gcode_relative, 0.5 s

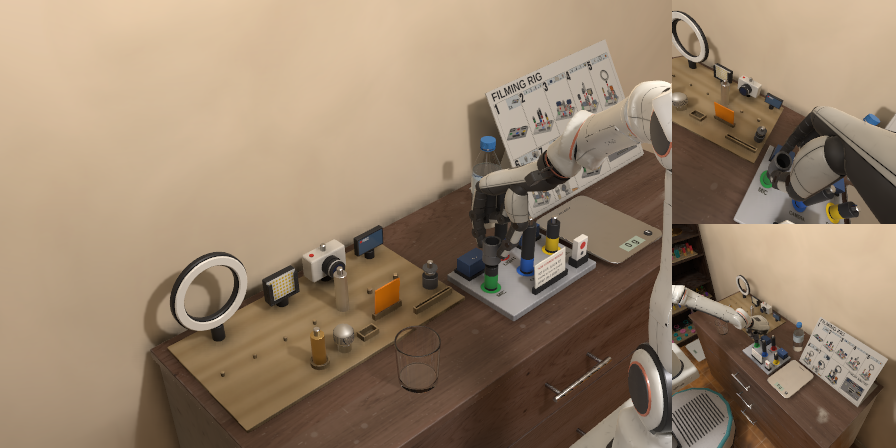R 555 -172 923, 0 21 -98, 100 1 0, 15, tips 21 42 177, 22 92 178, 9 64 89, -15 60 80, -31 59 73. Base. Camera -320 829 1862, 67 -49 -55, -62 -78 -7

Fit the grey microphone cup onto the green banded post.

G91 G1 X0.0 Y-0.4 Z-1.8 A0.0 B0.0 C0.0 S0.0
